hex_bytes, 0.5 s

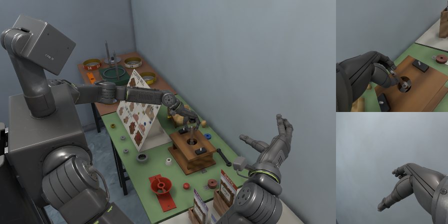R 205 438 544, -17 6 98, 90 -41 18, 81, tips 13 -10 103, 18 89 104, 3 90 105, -11 90 102, -24 88 86. L 77 875 1101, 9 97 -21, -98 6 -16, 21, tips 13 -23 104, 20 -56 105, 5 -56 105, -8 -35 54, -18 -33 50. Base. Camera 1058, -3 57 82, 100 5 0

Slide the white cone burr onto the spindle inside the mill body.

8008008008008008000008008008008008008008008008008008008008008008008137FD735800800800BD280080080080080080080080080080181080B800800800800800800
